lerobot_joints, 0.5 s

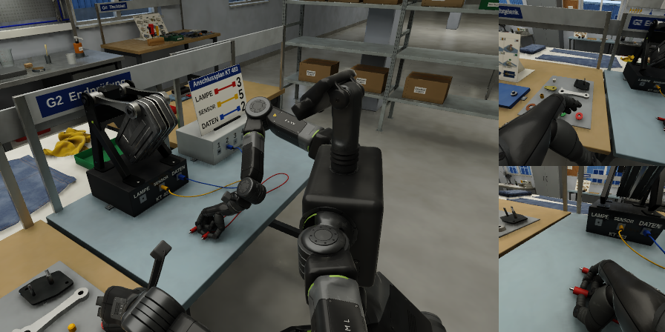R joints 107 25 -124 131 -152 69 -26, 416 -11 -2, 14 48 -87, 96 -28 0, 1, tips 18 34 106, 19 57 108, 6 43 66, -9 40 59, -21 40 53. L joints 89 107 -75 121 -66 48 -147, 380 371 171, 11 -64 -76, -98 -17 0, 96, tips 15 12 123, 21 -106 124, 4 -106 125, -13 -107 122, -28 -104 102. Torso joints 240. Base. Camera 20 753 757, 27 -82 -50, -95 -31 0
{"right_j1.pos": 107.2, "right_j2.pos": 25.4, "right_j3.pos": -124.0, "right_j4.pos": 130.9, "right_j5.pos": -151.7, "right_j6.pos": 69.0, "right_j7.pos": -25.7, "right_grip.pos": 1, "right_thumb_x.pos": 17.6, "right_thumb_y.pos": 34.2, "right_thumb_z.pos": 105.8, "right_index_x.pos": 19.0, "right_index_y.pos": 57.0, "right_index_z.pos": 108.1, "right_middle_x.pos": 6.3, "right_middle_y.pos": 43.4, "right_middle_z.pos": 66.1, "right_ring_x.pos": -9.4, "right_ring_y.pos": 40.0, "right_ring_z.pos": 59.1, "right_little_x.pos": -21.2, "right_little_y.pos": 39.9, "right_little_z.pos": 53.5, "left_j1.pos": 89.5, "left_j2.pos": 107.2, "left_j3.pos": -74.8, "left_j4.pos": 121.1, "left_j5.pos": -66.3, "left_j6.pos": 47.6, "left_j7.pos": -147.3, "left_grip.pos": 100, "left_thumb_x.pos": 15.1, "left_thumb_y.pos": 12.0, "left_thumb_z.pos": 123.1, "left_index_x.pos": 21.1, "left_index_y.pos": -105.7, "left_index_z.pos": 124.2, "left_middle_x.pos": 4.0, "left_middle_y.pos": -106.2, "left_middle_z.pos": 125.3, "left_ring_x.pos": -12.5, "left_ring_y.pos": -106.9, "left_ring_z.pos": 121.5, "left_little_x.pos": -28.2, "left_little_y.pos": -104.4, "left_little_z.pos": 102.2, "t1.pos": 239.8, "forward.pos": 0.0, "left.pos": 0.0, "turn_left.pos": 0.0}

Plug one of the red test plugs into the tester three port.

{"right_j1.pos": 115.1, "right_j2.pos": 39.0, "right_j3.pos": -120.7, "right_j4.pos": 136.0, "right_j5.pos": -140.5, "right_j6.pos": 72.8, "right_j7.pos": -18.4, "right_grip.pos": 0, "right_thumb_x.pos": 18.5, "right_thumb_y.pos": 39.2, "right_thumb_z.pos": 103.8, "right_index_x.pos": 20.4, "right_index_y.pos": 50.1, "right_index_z.pos": 104.2, "right_middle_x.pos": 6.3, "right_middle_y.pos": 44.5, "right_middle_z.pos": 63.0, "right_ring_x.pos": -10.4, "right_ring_y.pos": 41.0, "right_ring_z.pos": 57.1, "right_little_x.pos": -21.5, "right_little_y.pos": 41.8, "right_little_z.pos": 50.8, "left_j1.pos": 90.0, "left_j2.pos": 107.2, "left_j3.pos": -74.8, "left_j4.pos": 121.2, "left_j5.pos": -66.4, "left_j6.pos": 47.9, "left_j7.pos": -147.1, "left_grip.pos": 100, "left_thumb_x.pos": 15.0, "left_thumb_y.pos": 12.0, "left_thumb_z.pos": 123.1, "left_index_x.pos": 21.1, "left_index_y.pos": -105.6, "left_index_z.pos": 124.2, "left_middle_x.pos": 3.9, "left_middle_y.pos": -106.2, "left_middle_z.pos": 125.3, "left_ring_x.pos": -12.6, "left_ring_y.pos": -106.9, "left_ring_z.pos": 121.5, "left_little_x.pos": -28.2, "left_little_y.pos": -104.4, "left_little_z.pos": 102.2, "t1.pos": 238.7, "forward.pos": -0.1, "left.pos": 0.0, "turn_left.pos": 0.0}
